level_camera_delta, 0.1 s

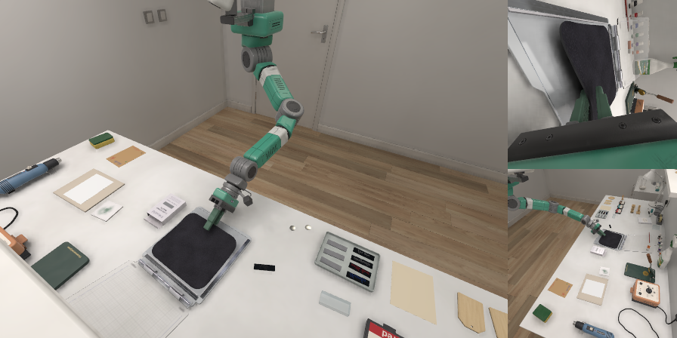R -133 638 472, -48 54 -69, -31 -84 -45, 14. Base. Camera 1422, 1 64 77, 100 -2 0

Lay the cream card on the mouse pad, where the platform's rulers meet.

R508500512500500500500 B500500500
